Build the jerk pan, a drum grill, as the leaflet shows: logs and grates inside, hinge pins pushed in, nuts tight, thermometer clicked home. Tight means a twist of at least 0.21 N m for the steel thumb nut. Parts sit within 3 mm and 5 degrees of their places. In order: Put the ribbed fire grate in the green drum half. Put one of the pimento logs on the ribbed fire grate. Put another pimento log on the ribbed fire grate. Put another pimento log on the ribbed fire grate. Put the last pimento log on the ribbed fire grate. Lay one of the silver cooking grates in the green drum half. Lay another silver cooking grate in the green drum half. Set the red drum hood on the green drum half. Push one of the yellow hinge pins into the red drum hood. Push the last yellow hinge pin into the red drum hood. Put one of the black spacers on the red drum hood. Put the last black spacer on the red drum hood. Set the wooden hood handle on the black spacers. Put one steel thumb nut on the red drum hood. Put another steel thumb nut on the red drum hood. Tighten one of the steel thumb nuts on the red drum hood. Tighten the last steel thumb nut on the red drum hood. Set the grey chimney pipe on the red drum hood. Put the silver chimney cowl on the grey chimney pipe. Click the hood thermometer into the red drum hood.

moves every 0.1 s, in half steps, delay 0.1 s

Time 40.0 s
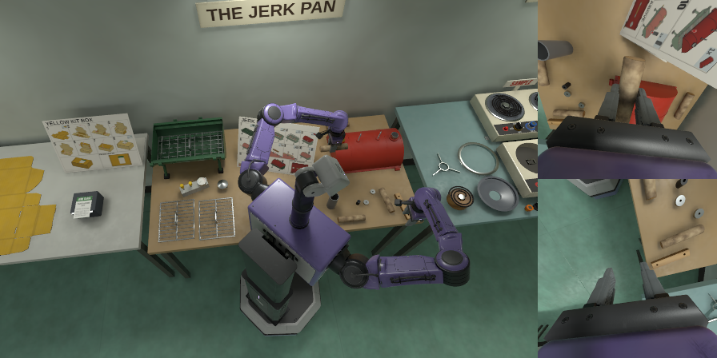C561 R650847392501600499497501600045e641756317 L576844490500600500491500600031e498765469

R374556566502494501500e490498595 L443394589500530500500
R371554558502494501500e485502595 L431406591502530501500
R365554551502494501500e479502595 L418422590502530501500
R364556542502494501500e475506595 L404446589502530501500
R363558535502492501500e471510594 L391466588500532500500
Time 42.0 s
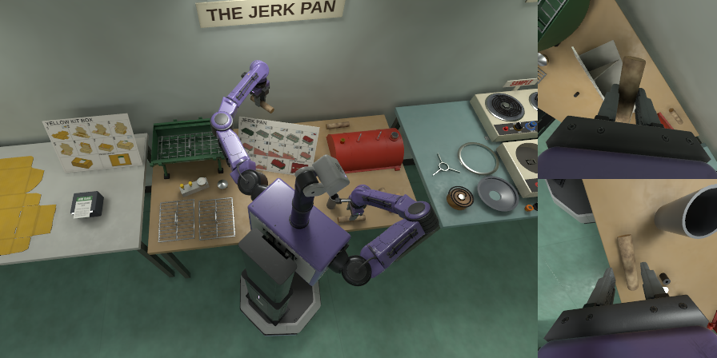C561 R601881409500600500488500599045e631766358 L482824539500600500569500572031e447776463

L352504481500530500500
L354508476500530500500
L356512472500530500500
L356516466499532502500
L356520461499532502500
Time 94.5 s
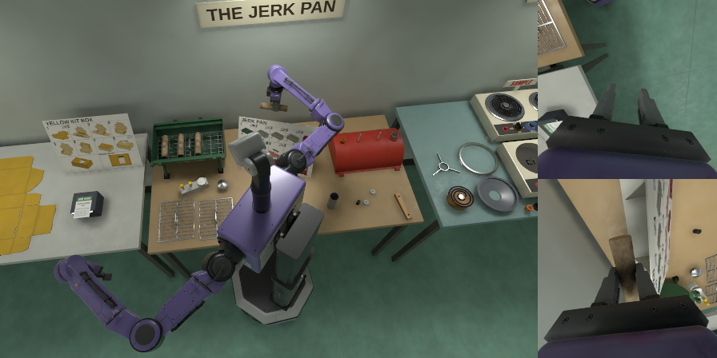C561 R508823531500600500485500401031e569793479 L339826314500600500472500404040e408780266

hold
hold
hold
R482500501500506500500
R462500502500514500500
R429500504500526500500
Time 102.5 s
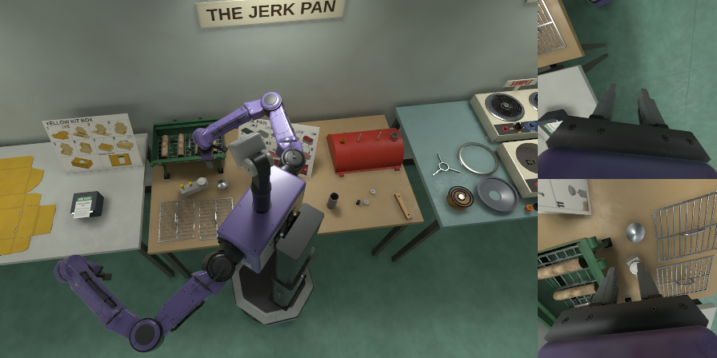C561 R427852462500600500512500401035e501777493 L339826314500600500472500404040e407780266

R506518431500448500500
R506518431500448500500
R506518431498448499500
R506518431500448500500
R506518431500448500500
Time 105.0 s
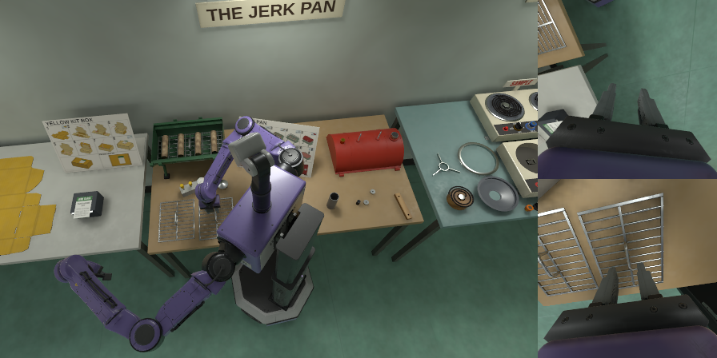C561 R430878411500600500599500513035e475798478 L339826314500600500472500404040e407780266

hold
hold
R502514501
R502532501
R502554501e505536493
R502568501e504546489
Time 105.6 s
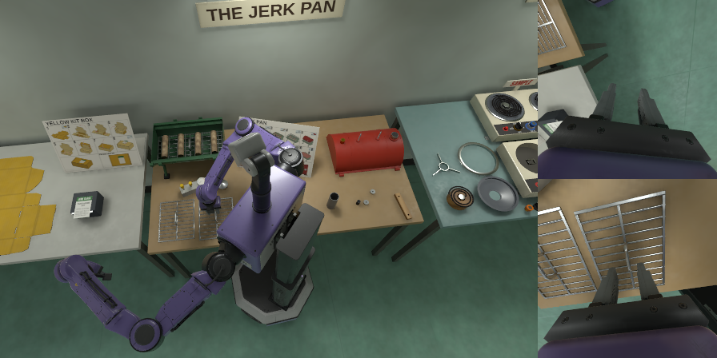C561 R430882411500600500599500512035e475800477 L339826314500600500471500404040e407780266

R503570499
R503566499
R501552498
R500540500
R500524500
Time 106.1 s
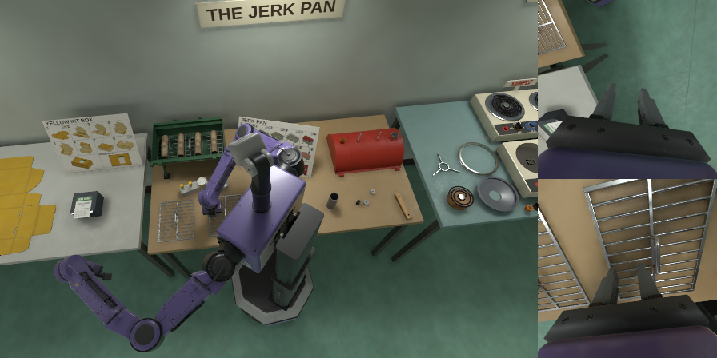C561 R431895411500600500599500512035e475807474 L339826314500600500472500404040e407780266

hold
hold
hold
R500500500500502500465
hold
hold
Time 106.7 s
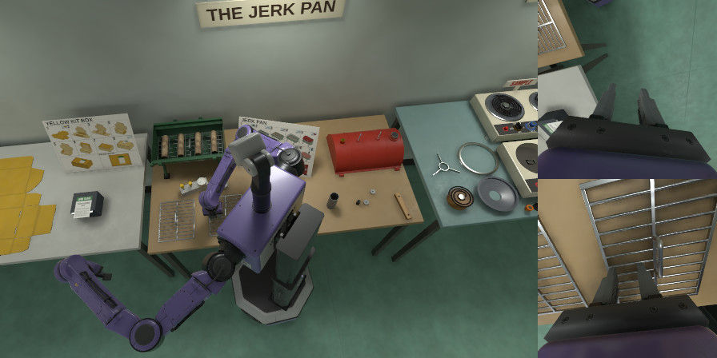C561 R431896411500600500599500512017e475808474 L339826314500600500472500404040e407780266

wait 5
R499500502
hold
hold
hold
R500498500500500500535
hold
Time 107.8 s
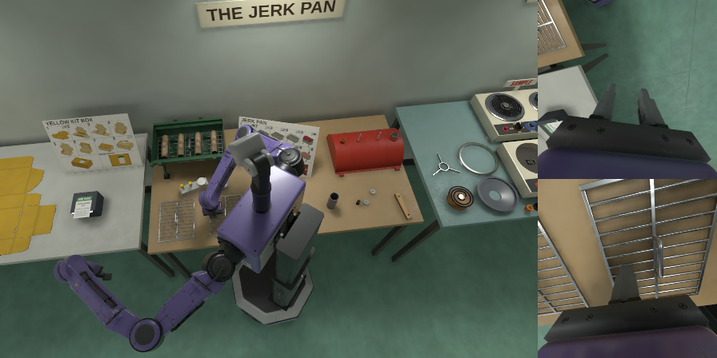C561 R430896411500600500599500512009e475808474 L339826314500600500472500404040e407780266

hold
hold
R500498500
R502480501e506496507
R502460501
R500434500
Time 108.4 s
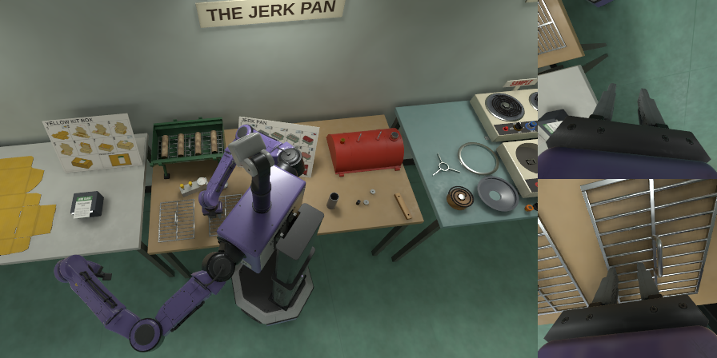C561 R431894411500600500599500512035e475807475 L339826314500600500472500404040e407780266

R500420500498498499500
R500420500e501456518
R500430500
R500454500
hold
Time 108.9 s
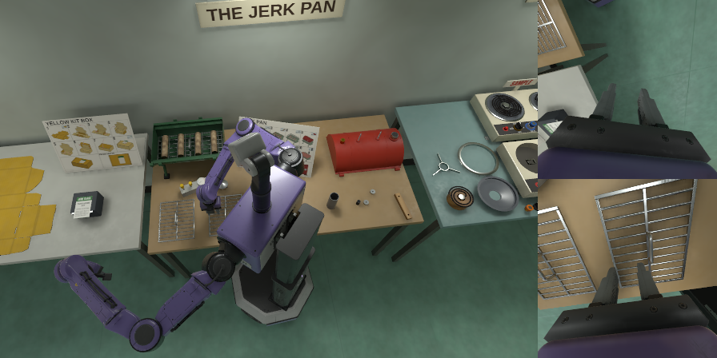C561 R430879411500600499599500512035e475799478 L339826314500600500472500404040e407780266

hold
hold
hold
R513488505
R528476511
R551460523
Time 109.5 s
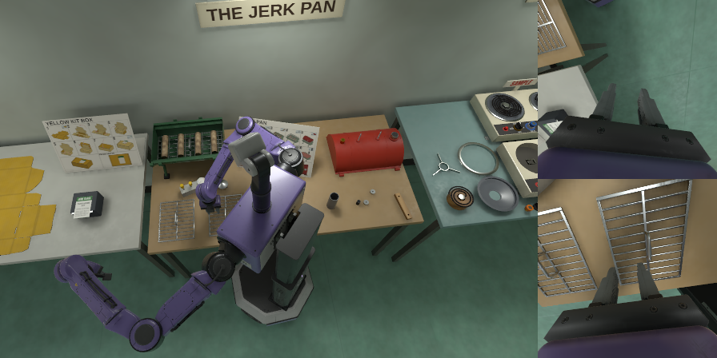C561 R432877412500600500599500513035e476797479 L339826314500600500472500404040e407780266

R568456529500502500500e549470544
R564480528e548488537
R550512520e536508523
R528536511e519522507
R513540505
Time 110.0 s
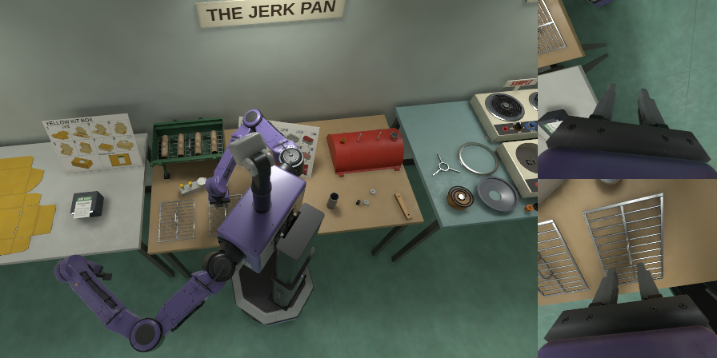C561 R443875416500600500599500512035e484795485 L339826314500600500471500404040e407780266

R504528501
hold
hold
hold
hold
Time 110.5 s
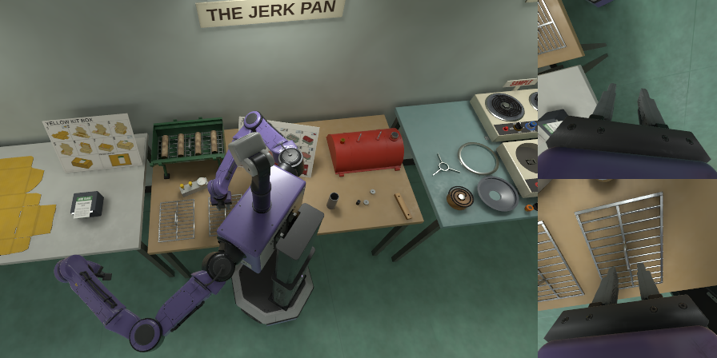C561 R443878416500600500599500512035e484797485 L339826314500600500472500404040e407780266

hold
R499516502
R499532502502500501500
R500554500
R500568500e499542487
R501570498e503546488
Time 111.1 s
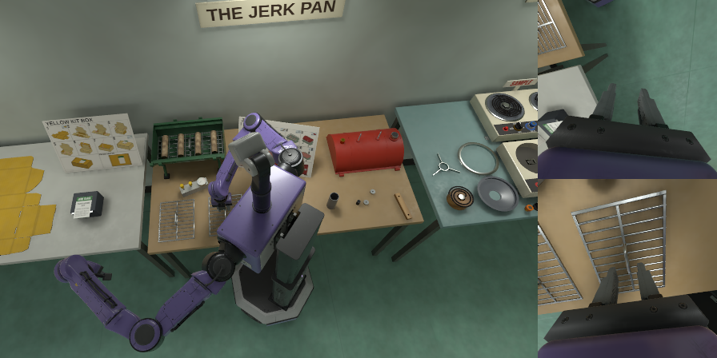C561 R443885416500600500599500512035e484801484 L339826314500600500472500404040e407780266

R500566500
R500552500
R500538500
R500522500
hold
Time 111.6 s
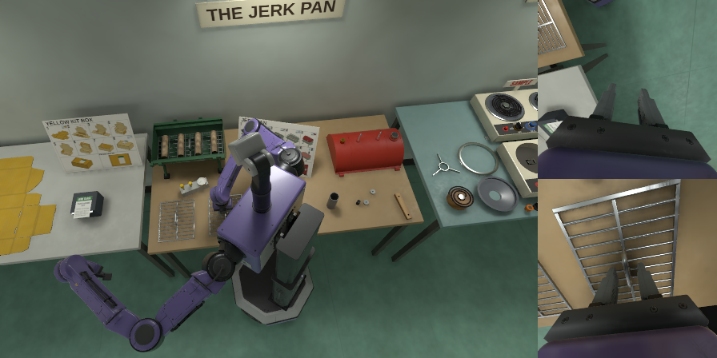C561 R443895416500600500599500512035e484807482 L339826314500600500472500404040e407780266

R500504500
hold
R500500500500500500465
hold
hold
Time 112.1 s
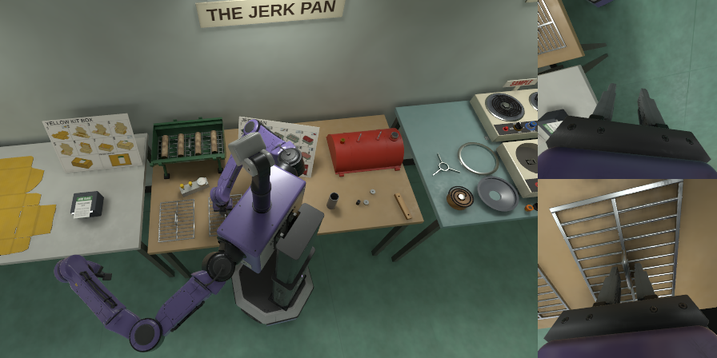C561 R443896416500600500599500512007e484807481 L339826314500600500472500404040e407780266

R500500500
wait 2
R500482500 L501506520500506500500
R499458502 L501514541500512500495
R496422509e509458521 L504528575500522500500
R493394523e515440528 L506538602500530500500
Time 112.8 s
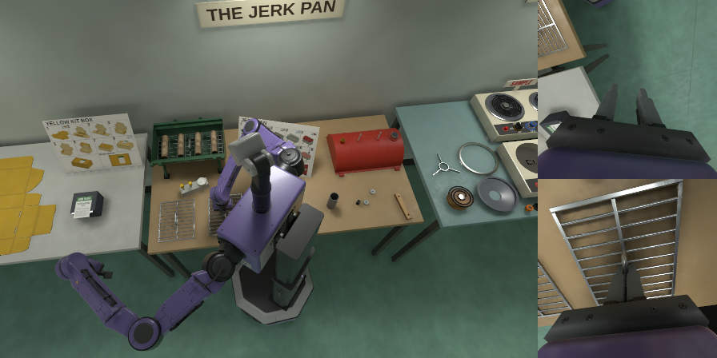C561 R443891417500600500599500512007e484804483 L339828319500600500467500406035e406779268

R488376540e529432535 L510546625500536500500
R481370557 L512550636500540500500
R476370570 L515552640500540500500
R473374578 L520554642502542501500
R472376581e554434532 L528554640502542501500e450500581
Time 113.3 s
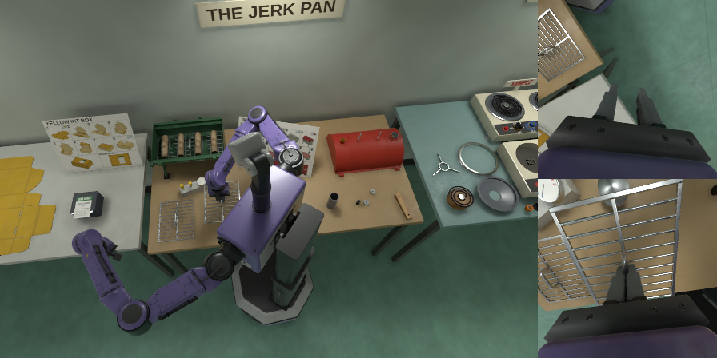C561 R440867427500600500599500512007e491789490 L342838345501600499443500418035e395776281

R469380587 L535552637502542501500
R467390597 L545552635502542501500
R466404607 L552552633502542501500
R461422618 L559552632502542501500e469510587
R457440627 L565552628502542501500e472516590
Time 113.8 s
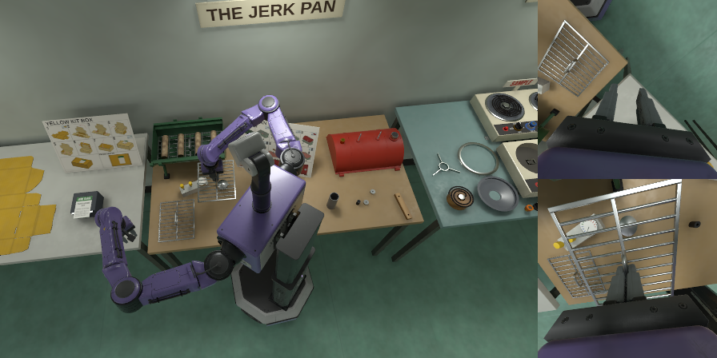C561 R433846447500600500599500512007e502780494 L350849372500600499422500437035e387776299

R454458635 L574554622502540501500e478520588
R455470639 L580552618502540501500e481522589
R455478639 L586554612502542501500e486526589
R455482639 L590554608503542499500e491528587
R455482639 L591562601503544499500e495534587
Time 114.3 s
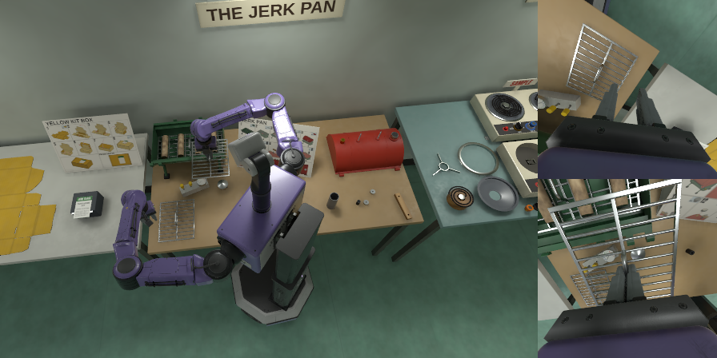C561 R425840474500600500599500512007e506779495 L366859395500600499408500462035e384781317

R455482639 L584572590501542498500e502540587
R455482639 L563578568500538500500e505546569
R454488637 L541580542500532500500
R457508627502498501500e452520485 L521570522502520501500
R462526612 L510556506
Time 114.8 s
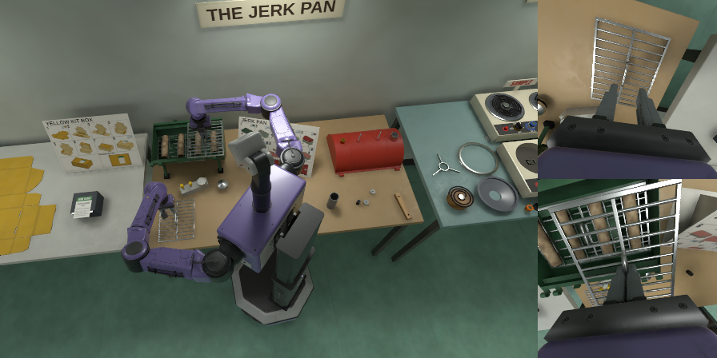C561 R416838502500600499599500512007e499780493 L379874408500600499401500486035e385789330

R473542578 L502534501502504501500
R486546546
R495544517
R499536504
R501522498
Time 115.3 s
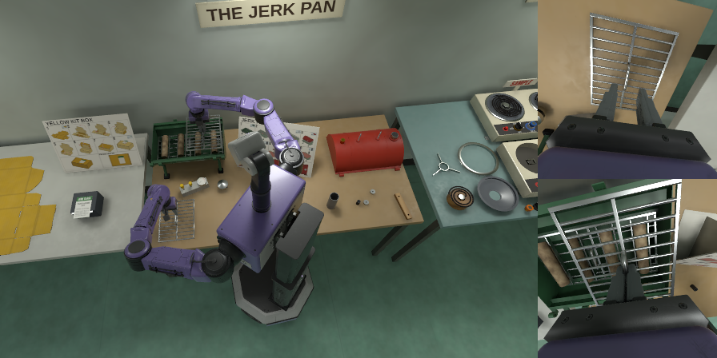C561 R413847512500600500599500513007e494785491 L379879409500600500401500488035e385791331

R499510497
hold
R501498498
hold
hold
hold
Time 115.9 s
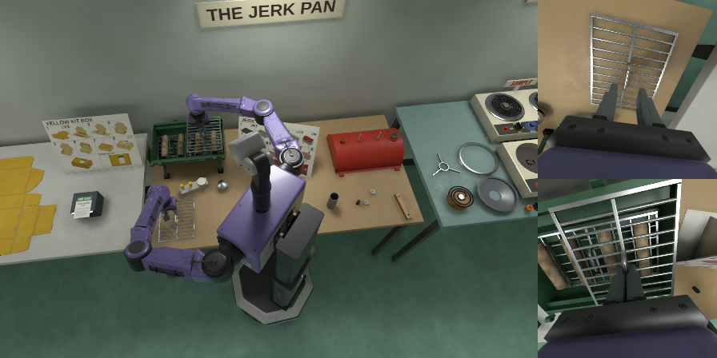C561 R413849512500600500599500513007e494786491 L379879408500600500401500488035e385791331

hold
R501494496
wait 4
R501516498501500498500
R501534496501500496500
R502550494
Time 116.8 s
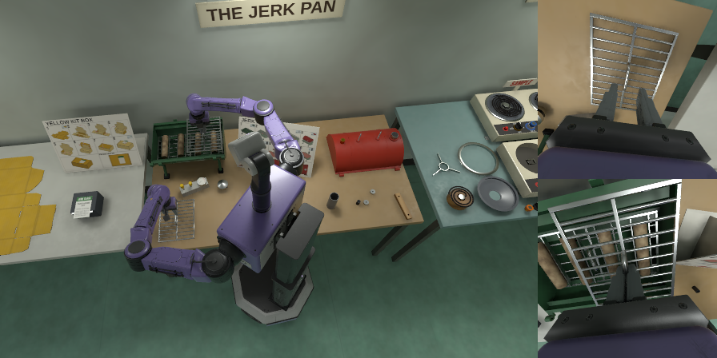C561 R413850512500600500599499513007e493786491 L379879408500600500401500488035e385791331

R501548496
R501540498501500498500
R503530499
hold
R501508498500500500518
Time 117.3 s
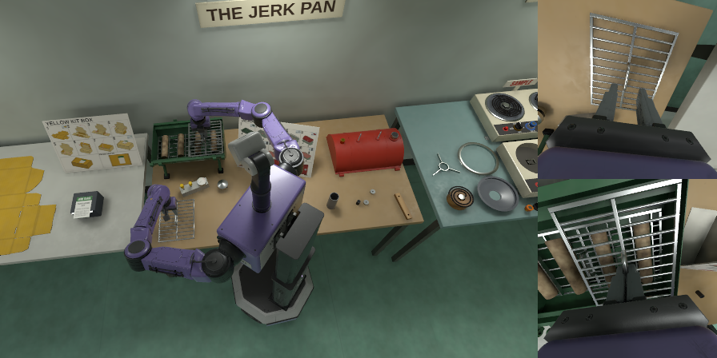C561 R413859511502600501599497513007e492789490 L379879408500600500401500488035e385791331

hold
hold
hold
hold
hold
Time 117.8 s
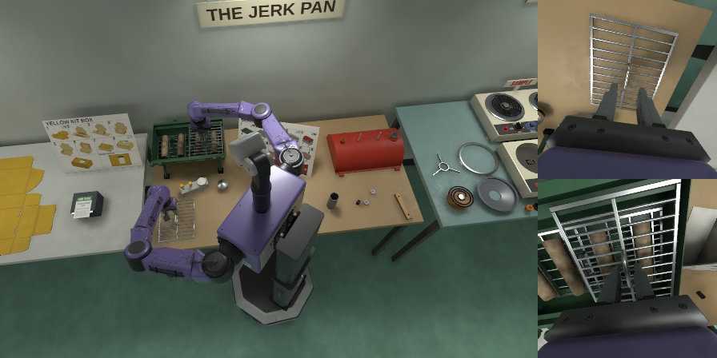C561 R413859511502600501599498513025e492789490 L379879408500600500401500488035e385791331

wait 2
R502502501
Re502510501
hold
R500500500
hold
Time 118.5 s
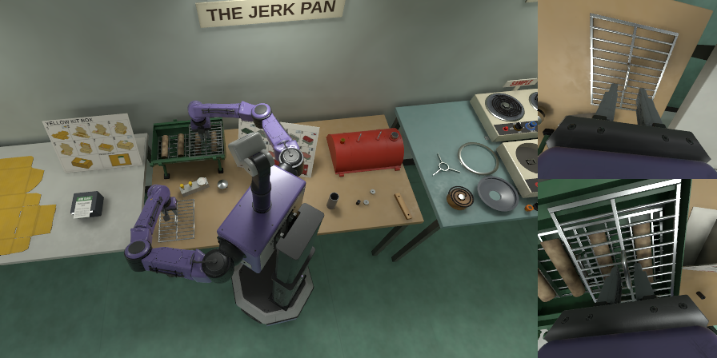C561 R413860511502600501599498513025e492791490 L379879408500600500401500488035e385792331

hold
L500514500
L502532501
L502556501
L502568501
L503570499
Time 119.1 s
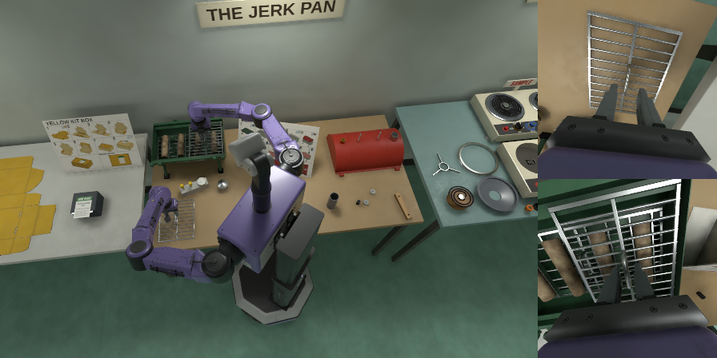C561 R413860511502600501599498513025e492791490 L379885408500600500401500488035e386795333

L502564501e510538513
L501552498
L500538500
L500524500
hold
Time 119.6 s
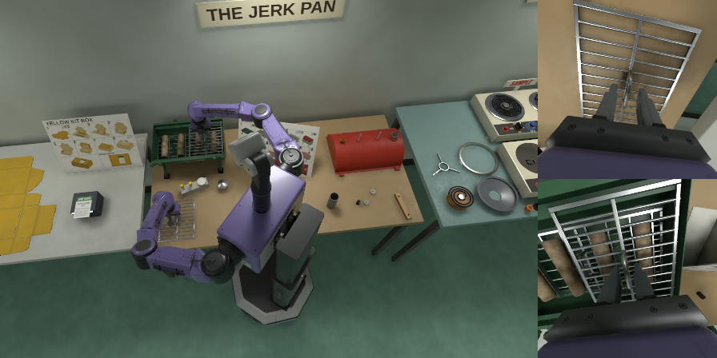C561 R413860511502600501599498513025e492791490 L379896409500600500401500488035e387801335

hold
hold
L501500498500500500465
hold
hold
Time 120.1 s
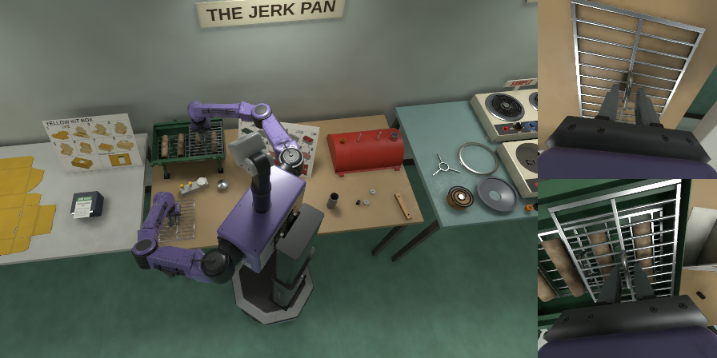C561 R413860511502600501599498513025e492791490 L379896408500600500401500488007e387801335

L500498500
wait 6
R500480500 L500478500
R500462500 L500454500
R500446500500504500500 L500416500e487456478
R504442500500510500500 L500384500e485442472
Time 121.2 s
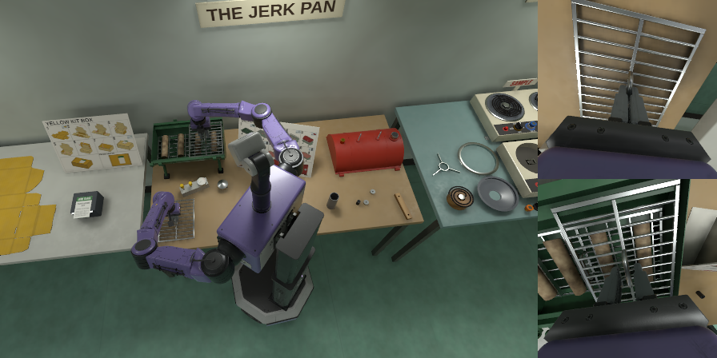C561 R413857512502600501599497513025e492789490 L379893408500600500401500488007e386798334

R508440501500522500500 L502360501e486430471
R515440506500534500500 L500348500e489424470
R524440514500544500500 L502344501
R537442521499550502500 L502344501
R549448528499550502500 L500344500e501424477
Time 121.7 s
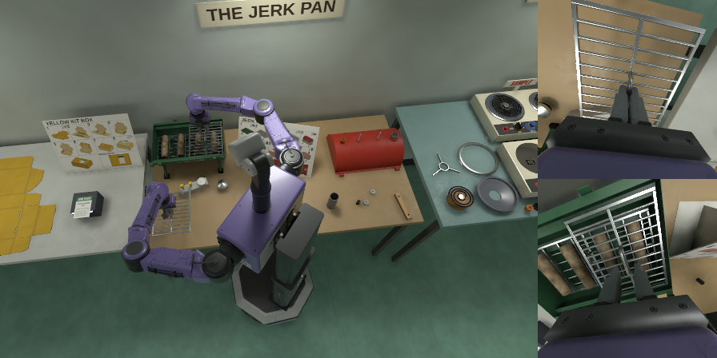C561 R415845513502600501600498494025e496783492 L379866408500600500401500488007e384783328

R560456533499552502500 L502344501e504426484
R567460538500552500500 L502344501e507432483
R569462538500552500500 L500344500
R571464537500552500500 L499348502
R572464535500552500500 L499356502
